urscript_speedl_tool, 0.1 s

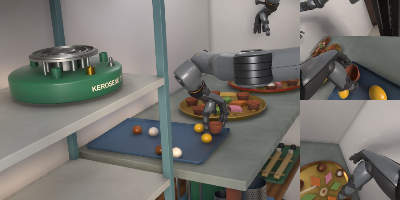R 517 320 2094, 0 100 -2, -19 2 98, 96, tips 17 -13 122, 29 106 123, 6 107 125, -18 107 121. L 192 527 1431, -1 100 0, -82 0 -58, 49, tips 17 -10 124, 26 -75 125, 6 -76 125, -13 -40 66. Base. Camera 568, -2 29 96, 100 7 0

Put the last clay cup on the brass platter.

speedl(in_tool([0.000, 0.000, 0.000, 0.00, 0.00, 0.00]), a=5) # right
rq_move(0) # right
set_thumb([0.000, 0.000, 0.000]) # right
set_index([0.000, 0.000, 0.000]) # right
set_middle([0.000, 0.000, 0.000]) # right
set_ring([0.000, 0.000, 0.000]) # right
speedl(in_tool([-0.052, -0.099, -0.118, 0.00, 0.00, 0.00]), a=5) # left
rq_move(170) # left
set_thumb([-0.001, 0.003, -0.010]) # left
set_index([-0.001, -0.003, -0.009]) # left
set_middle([0.000, 0.000, 0.000]) # left
set_ring([0.000, 0.000, 0.000]) # left
set_base([0.000, 0.000, 0.00])
